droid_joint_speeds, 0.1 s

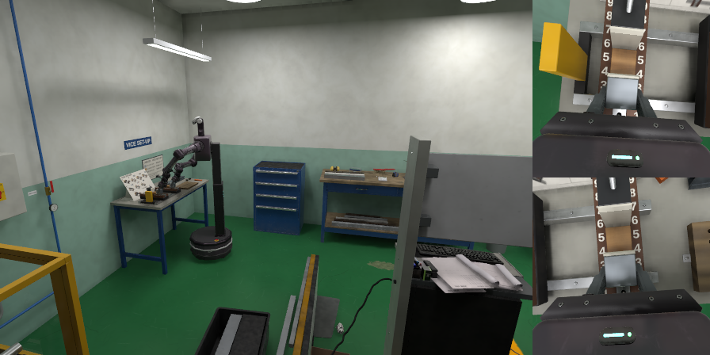R joints 25 10 -64 92 -53 -92 -45, 406 28 113, 44 -16 -88, -35 -94 0, 48. L joints 81 63 -124 103 -21 -19 -81, 496 273 114, 44 -16 -88, -34 -94 0, 48. Torso joints 884. Base. Camera -346 3408 1052, -10 -96 -25, -100 10 0

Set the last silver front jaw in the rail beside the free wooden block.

[0.05, 0.02, -0.08, -0.04, 0.03, 0.06, 0.04, 0.66, -0.07, -0.05, -0.01, -0.05, 0.08, -0.02, -0.01, 0.66, 0.000, 0.000, 0.000, 0.00]
